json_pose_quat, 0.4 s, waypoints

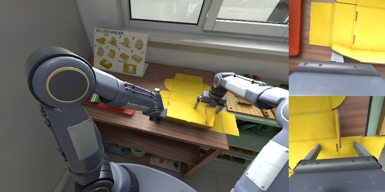R 560 -186 15, 0 0 -100, 4 -100 0, 110. L 413 86 26, 37 2 -93, 4 -100 0, 0. Base. Head 18 48. Camera 45 25 596, 64 21 -74, 32 -95 0
{"right": {"position": [0.560, -0.186, 0.015], "rotation": [0.000, -1.000, -0.020, -0.002], "gripper": 0.110}, "left": {"position": [0.413, 0.086, 0.026], "rotation": [0.004, -0.981, -0.022, -0.191], "gripper": 0.000}, "base": [0.000, 0.000, 0.000], "head": [0.322, 0.836]}

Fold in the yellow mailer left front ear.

{"right": {"position": [0.559, -0.186, 0.006], "rotation": [0.000, -1.000, -0.019, 0.001]}, "left": {"position": [0.462, 0.054, 0.043]}, "head": [0.319, 0.836]}
